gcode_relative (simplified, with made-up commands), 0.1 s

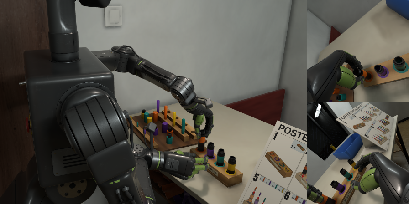R 431 67 850, 88 39 -28, 41 -91 1, 32, tips 15 23 124, 23 70 126, 6 71 125, -10 40 66, -21 39 60. L 515 195 863, 0 0 -100, -94 -33 0, 16, tips 16 -31 124, 24 -62 125, 6 -62 126, -10 -43 56, -22 -42 51. Base. Camera -63 -747 1405, 35 87 -36, 93 -37 2

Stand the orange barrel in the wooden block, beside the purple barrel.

T1 G91 G1 X0.0 Y0.0 Z0.0 A0.0 B0.0 C0.0 S32.3
T2 G91 G1 X-0.4 Y0.0 Z-3.2 A0.0 B0.0 C0.0 S1.4
